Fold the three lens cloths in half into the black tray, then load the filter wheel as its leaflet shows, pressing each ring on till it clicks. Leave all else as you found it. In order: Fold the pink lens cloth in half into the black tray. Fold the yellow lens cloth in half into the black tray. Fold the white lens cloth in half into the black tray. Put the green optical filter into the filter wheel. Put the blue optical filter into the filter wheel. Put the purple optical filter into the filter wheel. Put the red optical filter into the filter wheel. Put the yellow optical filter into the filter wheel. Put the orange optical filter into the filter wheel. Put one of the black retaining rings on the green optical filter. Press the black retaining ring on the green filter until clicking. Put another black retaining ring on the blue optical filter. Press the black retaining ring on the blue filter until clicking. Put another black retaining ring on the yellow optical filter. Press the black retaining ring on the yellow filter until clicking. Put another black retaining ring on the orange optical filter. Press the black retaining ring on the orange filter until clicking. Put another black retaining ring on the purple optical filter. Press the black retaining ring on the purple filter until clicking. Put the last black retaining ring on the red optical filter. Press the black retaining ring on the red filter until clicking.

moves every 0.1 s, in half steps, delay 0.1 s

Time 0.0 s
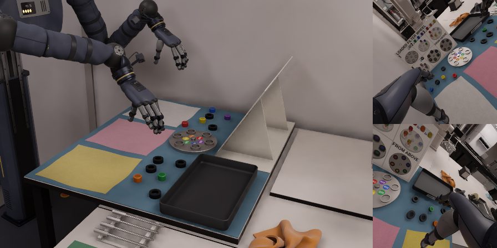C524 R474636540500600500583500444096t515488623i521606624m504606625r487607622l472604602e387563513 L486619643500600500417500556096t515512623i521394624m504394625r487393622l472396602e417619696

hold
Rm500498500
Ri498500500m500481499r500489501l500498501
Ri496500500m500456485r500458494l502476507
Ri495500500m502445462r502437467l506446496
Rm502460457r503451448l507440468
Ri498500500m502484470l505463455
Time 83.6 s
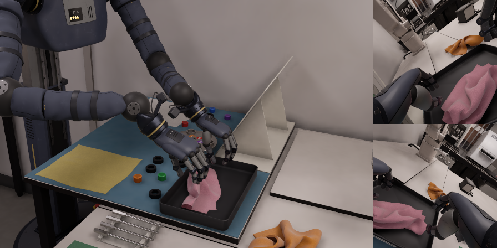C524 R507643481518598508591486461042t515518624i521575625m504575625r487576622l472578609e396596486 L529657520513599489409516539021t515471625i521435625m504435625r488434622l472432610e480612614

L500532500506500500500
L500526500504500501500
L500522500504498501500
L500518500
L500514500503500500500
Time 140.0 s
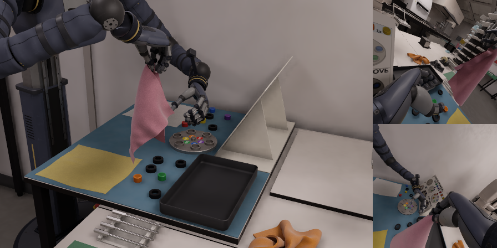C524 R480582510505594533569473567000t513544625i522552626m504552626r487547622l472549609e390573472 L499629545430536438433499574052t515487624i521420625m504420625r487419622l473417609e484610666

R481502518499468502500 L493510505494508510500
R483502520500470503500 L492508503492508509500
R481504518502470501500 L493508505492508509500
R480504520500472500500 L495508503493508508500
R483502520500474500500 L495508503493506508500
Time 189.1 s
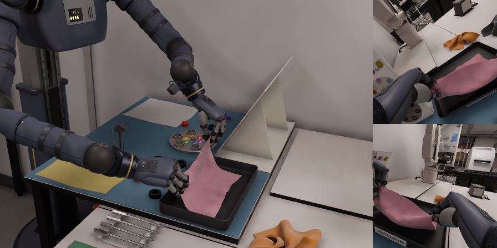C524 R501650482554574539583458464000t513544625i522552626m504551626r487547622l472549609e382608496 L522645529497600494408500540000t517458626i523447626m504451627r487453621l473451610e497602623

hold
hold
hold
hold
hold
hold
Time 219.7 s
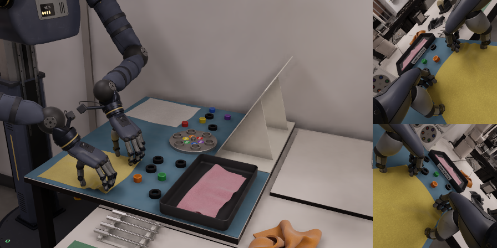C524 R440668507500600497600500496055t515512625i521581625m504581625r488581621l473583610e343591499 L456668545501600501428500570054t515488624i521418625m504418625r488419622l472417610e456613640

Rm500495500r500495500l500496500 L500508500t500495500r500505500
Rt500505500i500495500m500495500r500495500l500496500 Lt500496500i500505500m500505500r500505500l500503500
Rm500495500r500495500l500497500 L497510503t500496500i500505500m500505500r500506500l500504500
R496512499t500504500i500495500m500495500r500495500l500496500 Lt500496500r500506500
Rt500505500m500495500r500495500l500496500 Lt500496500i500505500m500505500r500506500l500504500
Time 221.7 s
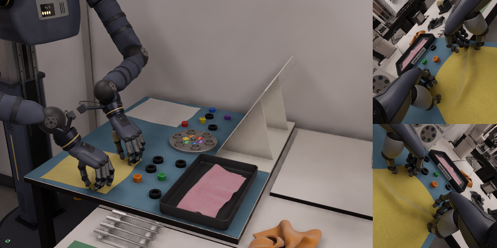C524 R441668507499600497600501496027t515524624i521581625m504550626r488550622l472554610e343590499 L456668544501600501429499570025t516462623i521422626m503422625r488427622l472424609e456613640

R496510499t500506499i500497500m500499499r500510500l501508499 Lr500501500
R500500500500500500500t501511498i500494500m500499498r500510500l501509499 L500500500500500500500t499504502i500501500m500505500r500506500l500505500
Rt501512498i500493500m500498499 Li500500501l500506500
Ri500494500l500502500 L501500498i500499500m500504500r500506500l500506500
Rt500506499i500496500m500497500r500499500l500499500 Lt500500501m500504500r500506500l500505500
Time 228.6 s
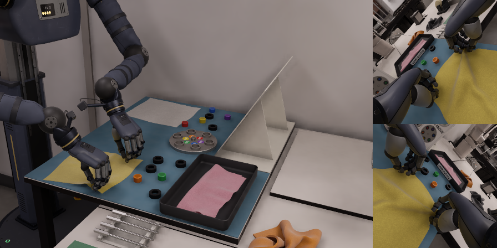C524 R441668507499600497600501496002t517540623i521565625m504547626r488551622l472553609e343590499 L456666544498600503430497571022t516465623i521424625m504432625r487427623l471422611e456612640

L499498502497500497500t499519500m500488500l501493499
Lr500497500
L500498503498500499500
L500498503497500497500r500499500
hold
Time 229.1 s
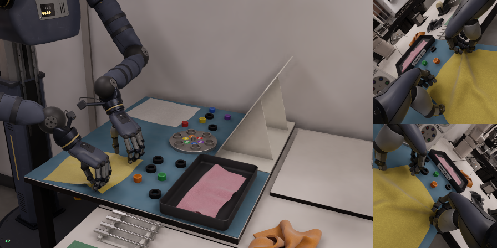C524 R441668507499600497600501496002t517540623i521565625m504547626r488551622l472553609e343590499 L455665545500600501430499571060t515491624i521416626m504416626r487415622l473413610e456613641

L497502500498500499500
L498502499498500499500
L500506500
L500510500
L499510502
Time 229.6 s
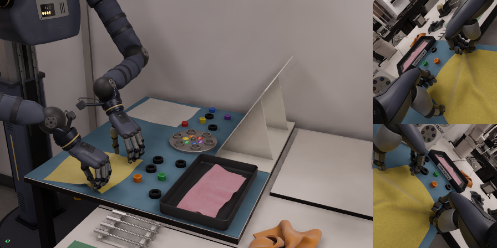C524 R441668507499600497600501496002t517540623i521565625m504547626r488551622l472553609e343590499 L455666545501600500430501571060t515491624i521415626m504416626r487415622l473413610e456613642

L499506502
L500502500
hold
hold
L500502500
L500504500
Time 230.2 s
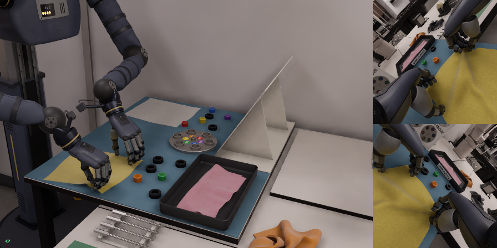C524 R441668507499600497600501496002t517540623i521565625m504547626r488551622l472553609e343590499 L455668545501600500430501571060t515491624i521415626m504416626r487415622l473413610e456613642

L500506500
L500508500
L500508500
L499510502m500499500
hold
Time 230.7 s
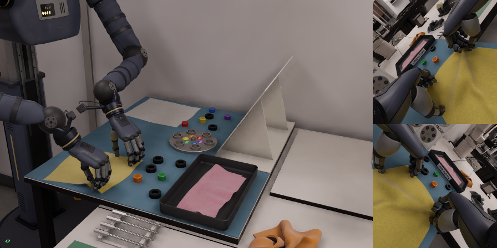C524 R441668507499600497600501496002t517540623i521565625m504547626r488551622l472553609e343590499 L455668544501600499430501571061t514492624i521416626m504416625r487415622l473413610e455613641

Lt501499501
Lm500499500
hold
L500508503t502499500i500500499m500498500
Lt502500500m500499500r500502500l500501500
Lt501496500i500502500m500502500r500506500l500506500
Lt501491500i500505501m500504500r500506500l500506500
Lt501493500i500504500
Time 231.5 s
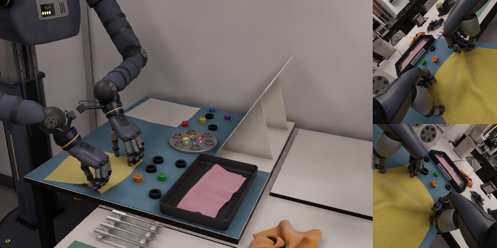C524 R441668507499600497600501496002t517540623i521565625m504547626r488551622l472553609e343590499 L455668544501600500430501571059t514491625i521417625m504416625r487420622l473418610e455613641

Lt502491500i500504500m500504500r500502500l500502499
Lt502490500i500504500r500502500l500502500
Lt502489499i500503500m500504500r500503500l500502500
Lt502488499i500503500l500502500
Lt502488499i500504500m500504500r500503500l500503500
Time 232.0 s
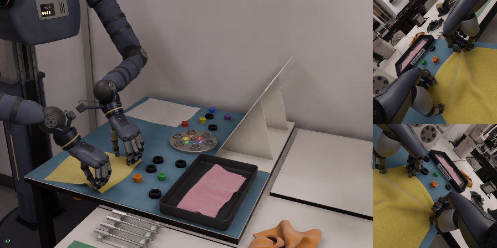C524 R440668507499600497600501496001t517540623i521565625m504547626r488551622l472553609e343590499 L455668544501600500430501571050t514486624i521422625m504420625r487423622l473422609e455614641

Lt501489499i500505499m500505499r500504500l500504500
L502510501t501490499m500506499r500504500
Lt501490499i500504500m500506500r500504500l500503500
L504508501t501490499i500503500l500503500
Lt502490499i500503500m500503500r500503500l500503500
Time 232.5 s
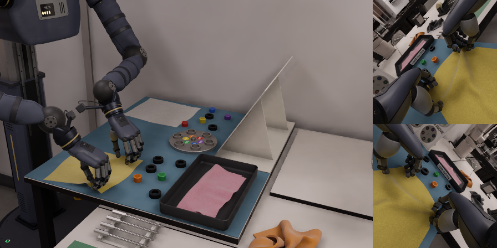C524 R440668507499600497600501496001t517540623i521565625m504547626r488551622l472553609e343590499 L455668545500600500430500571038t514480624i521428625m504427625r487429622l472427609e455614641

L504506501t501490499i500504500m500503500r500503500l500503500
Lt501490499m500503500r500503500l500503500
Lt501490499i500503500m500503500l500503500
L503508500t501492499i500504500m500503500r500503500l500503500
Lt501493499m500503500r500503500l500503500
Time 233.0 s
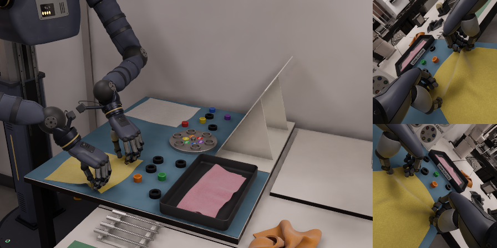C524 R441668507499600497600501496001t517540623i521565625m504547626r488551622l472553609e343590499 L455668544501600499430501571028t515474624i521432625m504431625r487433622l472431609e455614642

Lt501492498i500504499m500503499r500503500l500503500
Lt501494499i500505499m500503500r500503500l500503500
Lm500503500r500503500l500503500
Lt500498500
Lt500498500i500505500m500503500r500502500l500502500
Lt500498500r500502500l500502500
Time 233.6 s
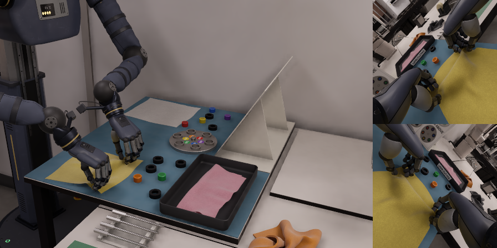C524 R441668507499600497600501496001t517540623i521565625m504547626r488551622l472553609e343590498 L455669544501600499430502571016t516466622i521434625m504435625r487438622l472436609e455614641

Lt500497500i500506499r500502500
Lt500497500i500506499m500502500r500503500l500502500
Lt500497499i500507498m500502499l500502500
Lm500503499r500502500l500502500
Lt500498500m500502500l500502500
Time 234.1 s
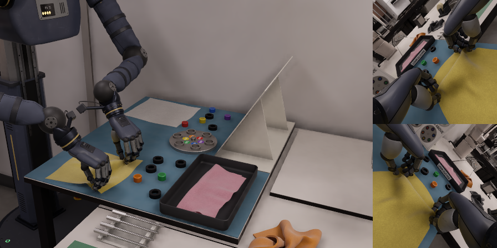C524 R441668507499600497600501496001t517540623i521565625m504547626r488551622l472553609e343590498 L455668544501600499430502571009t516462622i521437625m504439624r487442622l472439609e455614642

Li500505499r500501500
L499506504
Lt499498499i500505499m500501500r500501500l500501500
L499504504t499498499i500505499r500502500l500502500
Lm500502500
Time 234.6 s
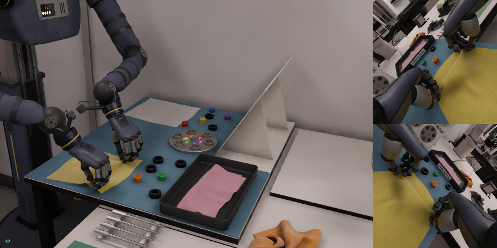C524 R441668507499600497600501496001t517540623i521565625m504547626r488551622l472553609e343590499 L455669544501600499430502571005t516461622i521442624m504440625r487443622l472441609e455614642

Lt500498500
L500502503
Lm500503500
Li500502500r500501500l501501500
Lt500498500
Lt500497499m500502499r500501500l500501500
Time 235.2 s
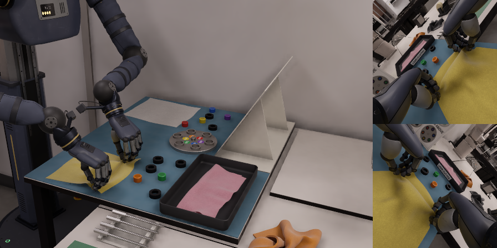C524 R441668507499600497600501496001t517540623i521565625m504547626r488551622l472553609e343590499 L455668544501600499430501571002t516460622i521443624m504442625r487445622l473443609e455614642

Li500503499m500503499r500502500l500501500
Lt500497499l500501500
Ll500501500
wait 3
R500496500 L502498501i499504499
R500492500 L502494501
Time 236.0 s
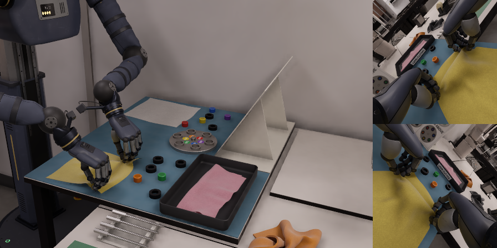C524 R441668507499600497600501496001t517540623i521565625m504547626r488551622l472553609e343590498 L455669545501600499430501571000t516459622i521443624m504445624r487447622l472445609e455614642

R500490500 L500490500t500497499
R500488500 L498486499l500501500
R500484500 L500482500
R500480500 L500480500
R500478500 L500478500
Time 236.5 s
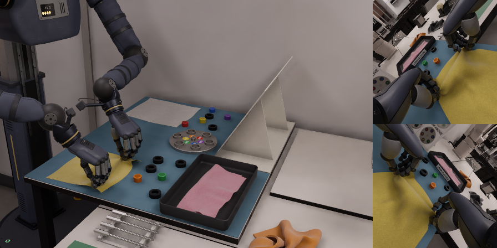C524 R441665507499600497600501496001t517540623i521565625m504547626r488551622l472553609e342589498 L455665545501600500430501571000t516459622i520444624m504445624r487447622l472446609e456613642

R500474500 L500474500
R502472501 L502472501
R500472500 L500470500
R500472500 L500472500
R500474500 L500474500
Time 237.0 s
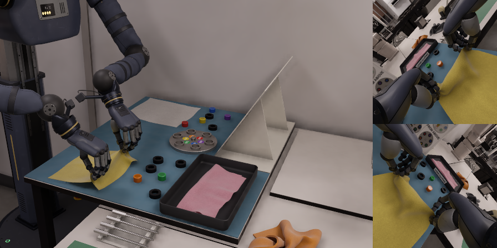C524 R441658507499600497600501496001t517540623i521565625m504547626r488551622l472553609e341586496 L455658545501600499430501571000t516459622i520444624m504445624r487447622l472446609e457612642

R500476500 L500478500
R500480500 L500480500
R500482500 L500482500
R499486502 L500486500
R500488500 L500488500e508494497
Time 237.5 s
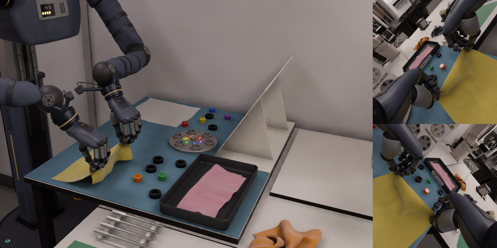C524 R441652507499600497600501496001t517540623i521565625m504547626r488551622l472553609e340584495 L455653545501600500430501571000t516459622i520444624m504445624r487447622l472446609e458611641

R502492501 L500490500
R502494501
hold
hold
hold
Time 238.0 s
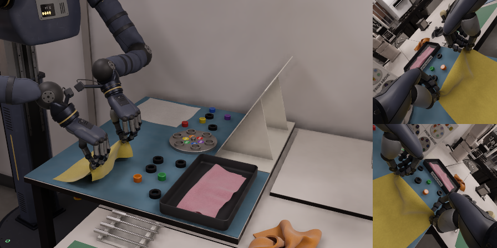C524 R441651507499600497600501496001t517540623i521565625m504547626r488551622l472553609e340583495 L455651545501600500430501571000t516459622i520444624m504445624r487447622l472446609e459611641

hold
hold
hold
R500500500
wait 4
R502492501 L503492500500498500500
R503484500503502500500 L503484500
R504478498503504500500 L506476500499496502500
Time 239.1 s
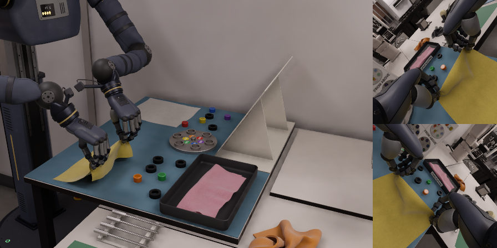C524 R441650507499600497600501496001t517540623i521565625m504547626r488551622l472553609e340583494 L456650545501600500429501570000t516459622i520444624m504445624r487447622l472446609e460610640

R504476498503506500500 L508474499497496503500
R506468500504506498500 L511468499497494503500
R508460499506506500500 L513462501497492503500
R511454499506506500500 L516452500497492503500
R514448499507508498500 L518446500497490503500
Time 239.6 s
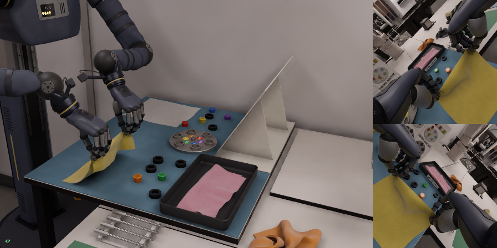C524 R443641507500600501600500491001t517540623i521565625m504547626r488551622l472553609e341581493 L458642544498600497425501567000t516459622i520444624m504445624r487447622l472446609e461609639

R517444499508510499500 L521442500497490503500e516482488
R520438499508510499500 L523440499496490505500e518480486
R521438500507510498500 L525436498496490505500e518480486
R524438500507510498500 L524438500496490505500e515482486
R524440500506508500500 L524440500495490503500e513482488
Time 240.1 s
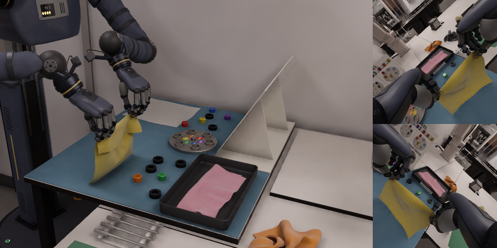C524 R448626507502600508598500482001t517540623i521565625m504547626r488551622l472553609e344577491 L464626544495600494420500559000t516459622i520444624m504445624r487447622l472446609e465604636

R523446499506506500500 L523446501496492502500e513482488
R521452500504506498500 L521452500497494503500e515482489
R520458499504506498500 L518460500497494503500e522476493
R517466499503504500500 L517466499e525472496
R514472499503504500500 L516472500497496500500e523474499
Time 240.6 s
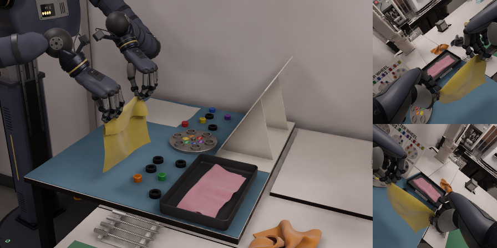C524 R453613506503599512597500476001t517540623i521565625m504547626r488551622l472553609e350575490 L470613544493599490416500554000t516459622i520444624m504445624r487447622l472446609e470598634

R511476499 L511478502499496502500e518478500
R508482499501504498500 L509482502499498502500e516480500
L504490501e510488501
R502496501500500500500 L501496498
hold
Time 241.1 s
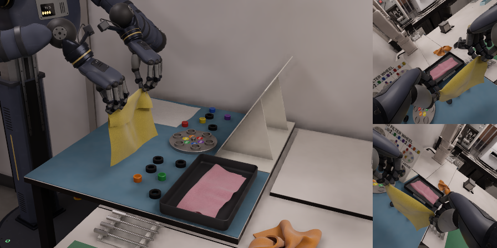C524 R456608506504599513596500473001t517540623i521565625m504547626r488551622l472553609e352574490 L472608544493599488415500552000t516459622i520444624m504445624r487447622l472446609e474594634

R500500500
hold
hold
hold
B502500500
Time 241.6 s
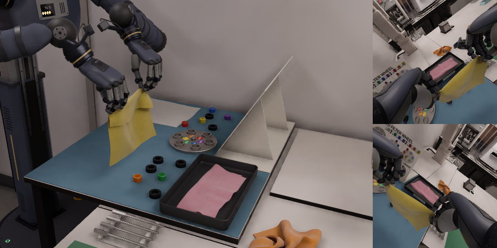C524 R456608506504599513596500474001t517540623i521565625m504547626r488551622l472553609e352574490 L472608544493599488415500552000t516459622i520444624m504445624r487447622l472446609e474594634

B511500500
B526500500
B541500500
B551500500
B555500500
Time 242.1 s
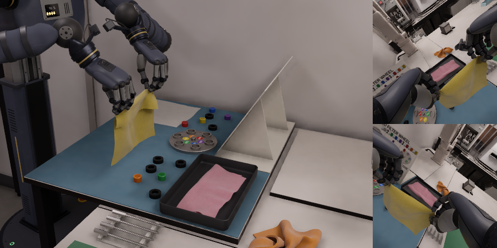C524 R469608498504599513596499474001t517540623i521565625m504547626r488551622l472553609e365574481 L485608535493599488415500552000t516459622i520444624m504445624r487447622l472446609e487594625

B553500500
B544500500
B531500500
B516500500
hold
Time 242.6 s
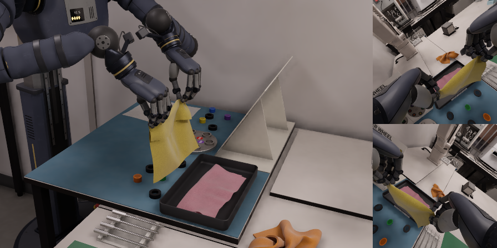C524 R486609486503599514596500474001t517540623i521565625m504547626r488551622l472553609e382574470 L502609524492599489415499552000t516459622i520444624m504445624r487447622l472446609e503594614

hold
hold
hold
hold
hold
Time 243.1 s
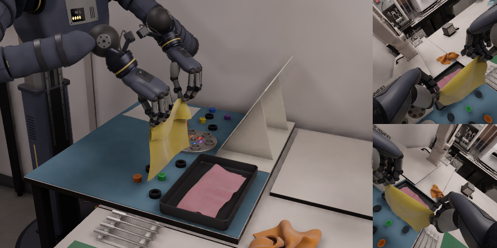C524 R485608486504599513596500474001t517540623i521565625m504547626r488551622l472553609e382574470 L502608524493599488415500552000t516459622i520444624m504445624r487447622l472446609e503594614

hold
L497498503
hold
hold
hold
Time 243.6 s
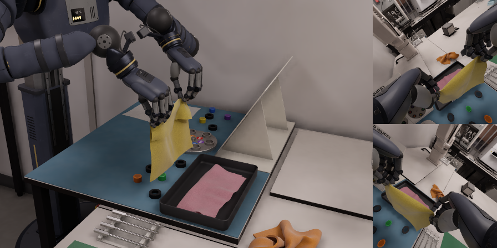C524 R485608486504599513596500474001t517540623i521565625m504547626r488551622l472553609e382574470 L501608524493599488415500552000t516459622i520444624m504445624r487447622l472446609e503594614

hold
hold
hold
hold
hold
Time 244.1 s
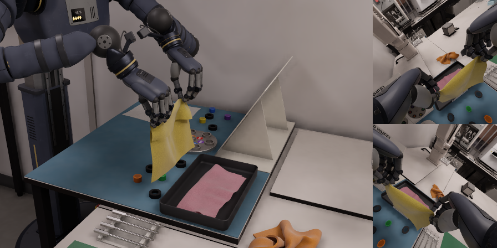C524 R485608486504599513596500474001t517540623i521565625m504547626r488551622l472553609e382574470 L501608524493599488415500552000t516459622i520444624m504445624r487447622l472446609e503594614

hold
hold
hold
hold
hold
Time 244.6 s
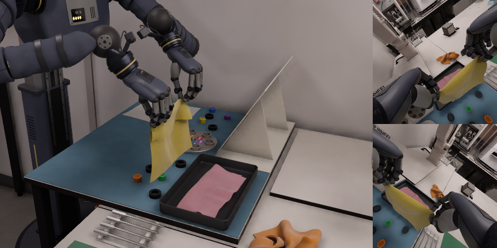C524 R485608486504599513596500474001t517540623i521565625m504547626r488551622l472553609e382574470 L502608524493599488415500552000t516459622i520444624m504445624r487447622l472446609e503594614

hold
hold
hold
hold
hold
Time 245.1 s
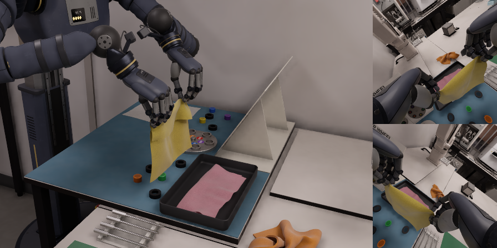C524 R485608486504599513596500474001t517540623i521565625m504547626r488551622l472553609e382574470 L502608524493599488415500552000t516459622i520444624m504445624r487447622l472446609e503594614

R507500498 L507500498
R514500496 L513500498e513486503
R518500497 L518500497e519478506
R518500497 L520500496e516480506
R520500496 L520500496e510488504
R520500496 L520500496
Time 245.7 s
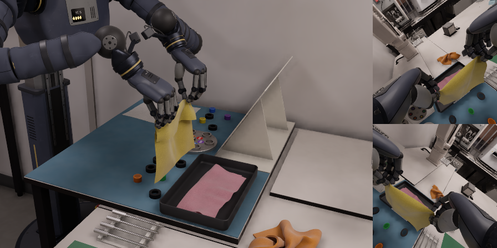C524 R489608486504599513597500474001t517540623i521565625m504547626r488551622l472553609e386575471 L505608523493599488415500552000t516459622i520444624m504445624r487447622l472446609e507590615

R521500494 L521500497
R524502494 L522500496
R527502494 L527502494
R529502494 L529502494
R532502494 L529504494
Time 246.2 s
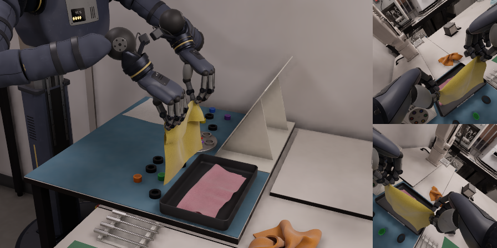C524 R496609484504599513596500474001t517540623i521565625m504547626r488551622l472553609e393576472 L512609522493599489415500552000t516459622i520444624m504445624r487447622l472446609e508589615

R534504492 L532504494
R535506491 L534504492
R536506492 L536504492
R538506490 L536506492
R539506489 L538508490
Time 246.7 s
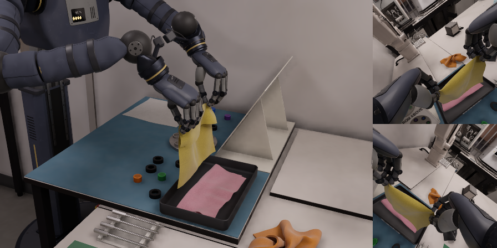C524 R506610482504599513597500474001t517540623i521565625m504547626r488551622l472553609e402576474 L522610519493599489415500552000t516459622i520444624m504445624r487447622l472446609e509588615

R540508487 L539508489
R542508489 L539508489
R544510486 L543510487
R547514486 L546514487e505486491
R549516484 L547516486
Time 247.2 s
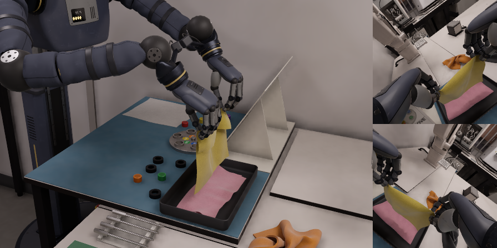C524 R516613478504599514597500474001t517540623i521565625m504547626r488551622l472553609e413576478 L532612516493599489415500552000t516459622i520444624m504445624r487447622l472446609e509585613

R549518484 L547520486
R544522486 L542520486
R537524488 L535522488498498499500
R526522491 L525524493
R515524495 L515524495
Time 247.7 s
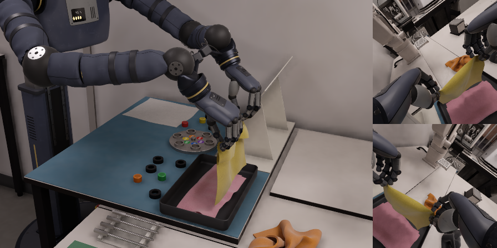C524 R528618475503599514597500474001t517540623i521565625m504547626r488551622l472553609e424575485 L543618513493599488414500552000t516459622i520444624m504445624r487447622l472446609e509584610

R505526497 L504526498
R499530502 L497530500
R495528503 L495530503
R490526505 L492526503
R483524507 L485524508
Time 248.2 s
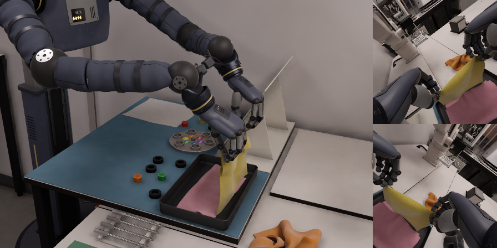C524 R529625475504599513597500474001t517540623i521565625m504547626r488551622l472553609e424578486 L543626513493599488414500552000t516459622i520444624m504445624r487447622l472446609e507587610

R475522510 L477520511
R472520510e471510485 L473520513
R472520510 L471520512
R475518510 L475520510
R478520510 L478520510
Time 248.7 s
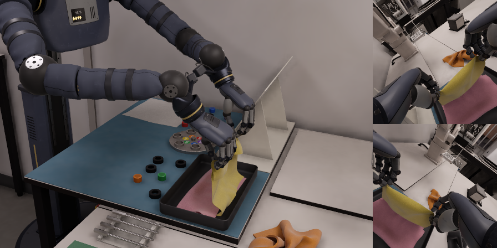C524 R522631477504599513596500474001t517540623i521565625m504547626r488551622l472553609e417582483 L537631515493599488414501552000t516459622i520444624m504445624r487447622l472446609e505592614

R481518510 L481518510
R482516511 L482516508
R482516508 L483514507
R483514507 L483514507
R483514507 L483514507
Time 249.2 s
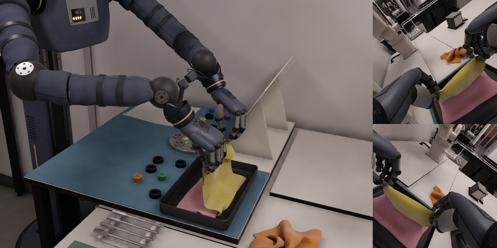C524 R517636479504599513596500474001t517540623i521565625m504547626r488551622l472553609e412585482 L532636518493599488414500552000t516459622i520444624m504445624r487447622l472446609e504595617

R486514507 L486514507
R488512505 L488512505
R488510505 L488512505
R489510504 L490510505
R490510505 L490510505
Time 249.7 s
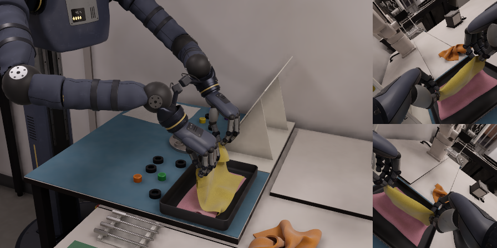C524 R514639481504599513596500474001t517540623i521565625m504547626r488551622l472553609e408587482 L528639519493599488414500552000t516459622i520444624m504445624r487447622l472446609e502598619

R490508505 L490508505
R492508503 L490508505
hold
R499502502
L500500500
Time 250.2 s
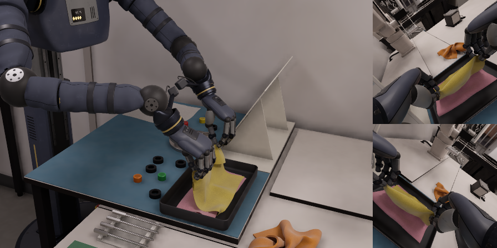C524 R512641482504599513596500474001t517540623i521565625m504547626r488551622l472553609e407588482 L527641520493599488414500552000t516459622i520444624m504445624r487447622l472446609e501599620

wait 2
R503494497 L504494498
R507488495 L508488497
R512482495 L512484495
R515480495 L515482492
R519474493 L521478492
